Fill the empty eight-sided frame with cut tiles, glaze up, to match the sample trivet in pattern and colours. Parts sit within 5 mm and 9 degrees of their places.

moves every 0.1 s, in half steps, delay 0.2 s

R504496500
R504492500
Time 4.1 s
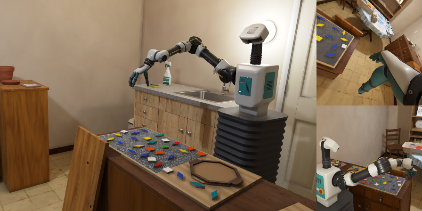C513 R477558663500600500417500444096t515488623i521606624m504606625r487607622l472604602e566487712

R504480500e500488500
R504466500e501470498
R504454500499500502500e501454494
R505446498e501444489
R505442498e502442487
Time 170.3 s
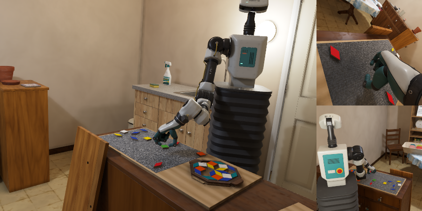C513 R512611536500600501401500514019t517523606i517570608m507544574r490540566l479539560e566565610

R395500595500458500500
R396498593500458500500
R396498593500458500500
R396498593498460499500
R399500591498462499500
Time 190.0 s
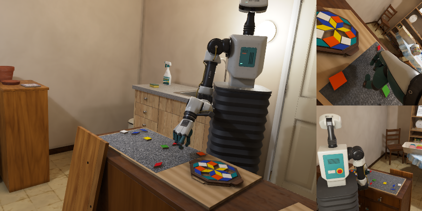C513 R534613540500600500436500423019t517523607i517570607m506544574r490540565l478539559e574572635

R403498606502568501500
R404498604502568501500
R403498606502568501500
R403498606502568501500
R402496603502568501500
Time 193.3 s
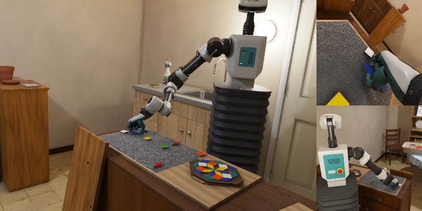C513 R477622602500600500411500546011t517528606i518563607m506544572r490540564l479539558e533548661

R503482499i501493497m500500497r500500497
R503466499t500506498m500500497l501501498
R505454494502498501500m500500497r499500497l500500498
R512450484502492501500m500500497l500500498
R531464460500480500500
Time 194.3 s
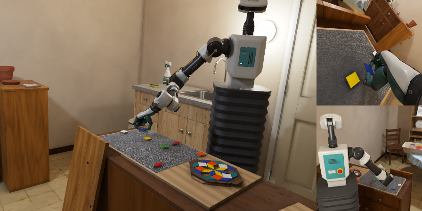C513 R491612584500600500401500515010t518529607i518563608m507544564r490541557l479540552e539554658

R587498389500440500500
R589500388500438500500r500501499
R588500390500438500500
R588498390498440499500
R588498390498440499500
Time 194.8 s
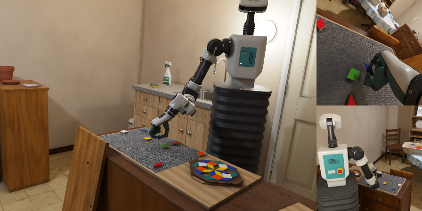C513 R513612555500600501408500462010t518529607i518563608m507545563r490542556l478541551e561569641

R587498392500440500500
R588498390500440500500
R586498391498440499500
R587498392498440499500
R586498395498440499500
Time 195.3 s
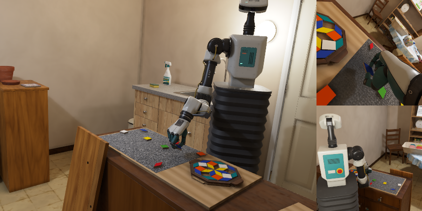C513 R536612526500600501440500420010t518529607i518563608m507545563r490542556l478541551e576571621

R580498401498444499500
R571500410498450499500
R558504428500460500500
R544510448501470498500
R529514470499482497500
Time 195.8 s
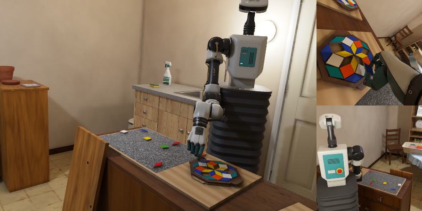C513 R555613501499600500483500401010t518529607i518563608m507545563r490542556l478541551e583564600

R517516484498490499500
R509512496
R503506499500498500500
R502502501
hold
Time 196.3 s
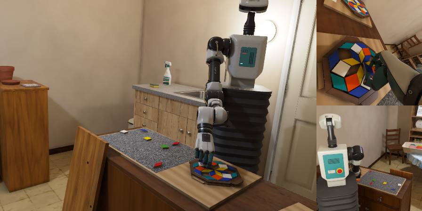C513 R559616496500600500493500400010t518529607i518563608m507545563r490542556l478541551e584561595

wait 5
R501496503
hold
hold
R503496504
hold
hold
R504500502
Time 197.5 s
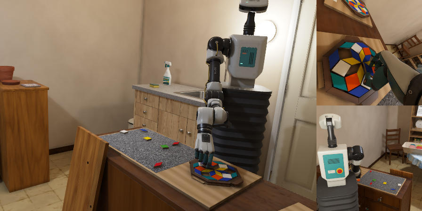C513 R559617496500600500493500400010t518529607i518563608m507545563r490542556l478541551e584561596

R504502502
R504504502
R504502502
hold
hold
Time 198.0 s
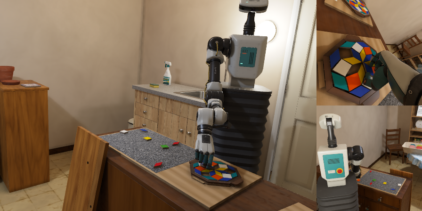C513 R559618496500600500493500400010t518529607i518563608m507545563r490542556l478541551e584561595

hold
R502498501t500503499i501496499
R502500501t501500500i500499500
Rt500498500i500502500
R501494503t499495500i499504500
R501486503t498490500i498511499m500499503r500499502l500499501
R501478503t498490501i498511499m500500506r500497503l500499504
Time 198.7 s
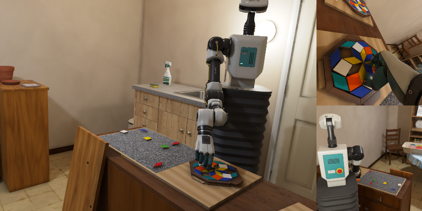C513 R559618496500600500493500400013t518527607i518565608m507545563r490542556l478541551e584561595

R496474507500502500500t499494499m500500506r500499506l500499503
R488474516500508500500i500502500m500500506r500499504l501499505
R469482536500520500500t500500499m500499505r500500503l501499504
R449490557500532500500m500499504r500500502l501499504
R429496581500544500500r500500502l500500502
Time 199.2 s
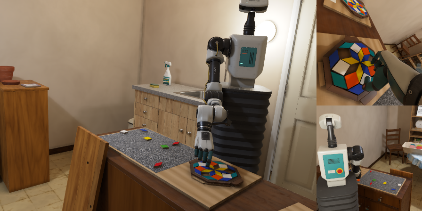C513 R557613498500600500489500401028t516518606i516576607m507544571r490540562l479540556e583563599

R415496594500552500500r500500502
R410498600500556500500r500500502l500500501
R410498600500558500500
R410496600502558501500r500500501
R407496601502558501500
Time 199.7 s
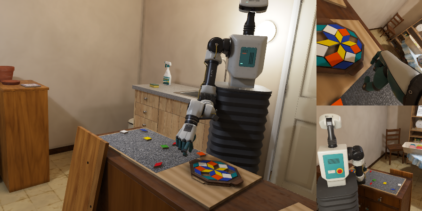C513 R537613521501600500448500415027t516518606i516576608m507543574r490540565l479539559e574570619

R408498599502558501500
R408498599502558501500
R407496601502558501500
R407498601502558501500
R408498599499558502500
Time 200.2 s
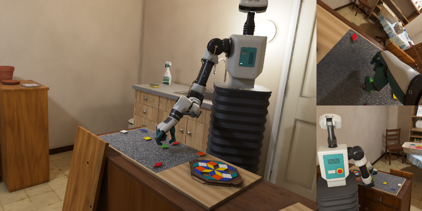C513 R512613547500600500412500452027t516518606i516576608m507543574r490540566l479539560e558568638

R408498599500558500500
R407496601502558501500
R408496599502558501500
R408496599502558501500
R410496596500556500500
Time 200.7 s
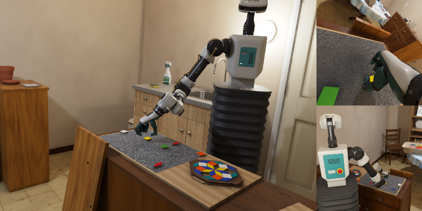C513 R488613574500600500400500503027t516518606i516576608m507543574r490540566l479539560e539556651

R417496591500552500500
R426498582502546501500
R440504566502538501500
R455512549502530501500
R471522530500520500500
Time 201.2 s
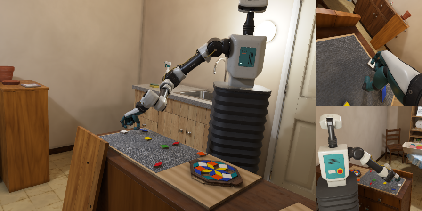C513 R466613598500600500412500547027t516518606i516576608m507543574r490540566l479539560e526542656

R485526517500510500500
R496520507502504501500
R499512502
hold
hold
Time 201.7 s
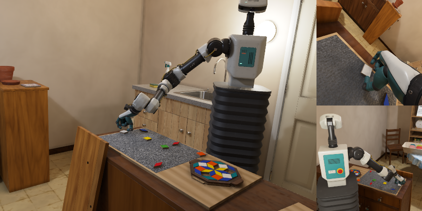C513 R460619604500600500419500558027t516518606i516576608m507543574r490540566l479539560e527546652

R503496499
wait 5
R503496499
hold
hold
R501506498t500505500i500495500
R501512498
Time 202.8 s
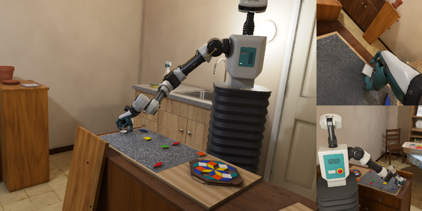C513 R460620604500600500419500558027t516518606i516576608m507543574r490540566l479539560e528546652

R504508497t501504500i501495500
Rt501502500i501495500
Ri501495500
Rt500497500i500499500
Rt500500499i500498499m500500499r500501499l500500499
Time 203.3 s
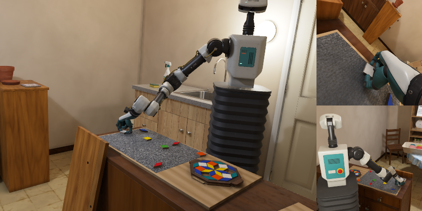C513 R460622604500600500419500558019t517522607i517569608m507543574r490540566l479539560e529548650

Rt500504499i500497498m500500497r500500497l501500497
Rt500506499i501496498
R502494501t500506499i501494498m500500497r500500497l501500497
R503482499t500506498i501493498m500500497r500500497l500500497
R503468499m500500497
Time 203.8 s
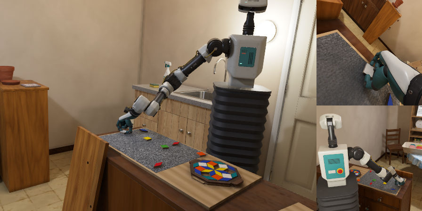C513 R460622604500600500419500558018t517523606i517568607m507543571r491540562l479539557e529548651

R505454494500498500500m500500497r500500497l500501498
R515448483500492500500t500505498m500500497l500501498
R534462459500480500500
R554482435500468500500m500500497r499501498l500501498
R574494410500456500500
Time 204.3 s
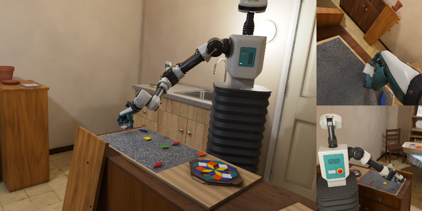C513 R463613600499600500415500553018t517524607i517568608m507543566r491540559l479540553e525542655

R586496391500446500500
R591498384500442500500m500501499r500501499l500501499
R593498385500442500500
R593498385500442500500
R591498384500442500500m500501499r500502499
